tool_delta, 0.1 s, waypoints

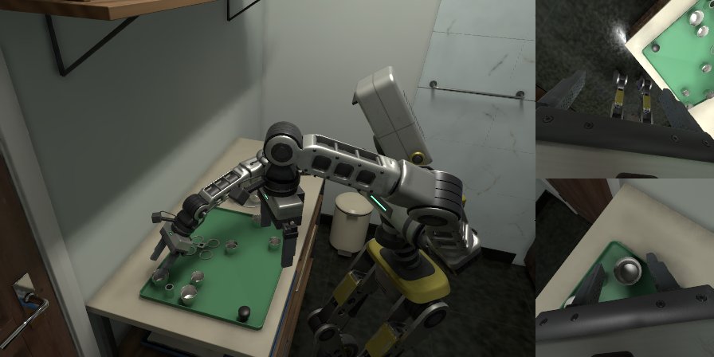R -289 786 781, -52 79 -33, -53 1 85, 62. L 38 467 540, 0 100 0, -33 0 95, 110. Base. Camera 869, 2 52 86, 100 -5 0

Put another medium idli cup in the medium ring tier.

R486499515498498501501 L500500500 B500500500
